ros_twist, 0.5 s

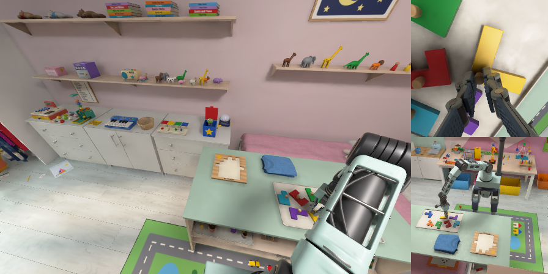R 447 -371 40, 0 0 -100, -72 -70 0, 14. Base. Camera 5 150 812, 78 14 -61, 17 -98 0

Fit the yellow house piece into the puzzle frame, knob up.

twist: {linear: {x: 0.000, y: 0.002, z: 0.030}, angular: {x: 0.00, y: 0.00, z: 0.00}}
gripper: {position: 0.010}
cmd_vel: {linear: {x: 0.000, y: 0.000}, angular: {z: 0.000}}
